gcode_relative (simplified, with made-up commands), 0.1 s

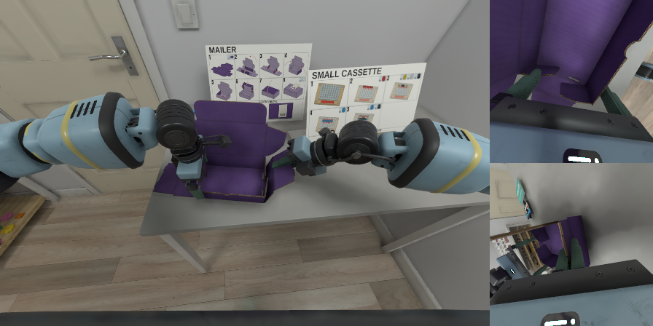R 536 -99 80, 30 64 -70, -7 -72 -69, 3. L 510 126 62, 17 0 -99, -99 -4 -17, 110. Base. Camera 216 -1 449, 67 0 -74, 0 -100 0

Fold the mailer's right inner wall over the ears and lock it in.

T1 G91 G1 X0.0 Y0.0 Z0.0 A0.0 B0.0 C0.0 S17.7
T2 G91 G1 X1.9 Y-0.2 Z0.1 A0.0 B0.0 C0.0 S104.0
